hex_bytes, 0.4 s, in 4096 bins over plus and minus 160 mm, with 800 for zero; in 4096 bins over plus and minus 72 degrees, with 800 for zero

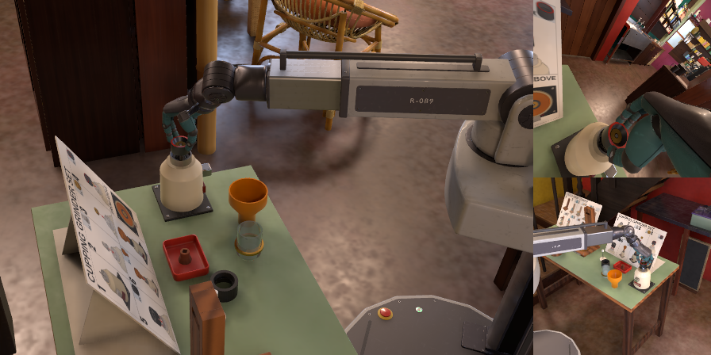R -144 950 1252, 0 100 0, -73 0 68, 36, tips 15 18 122, 24 70 123, 6 70 122, -8 28 64, -17 31 57. Camera 1132, 4 64 77, 100 -6 0

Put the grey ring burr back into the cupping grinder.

7F87FE882800800800C37800800800800800800800800800800800800800800800
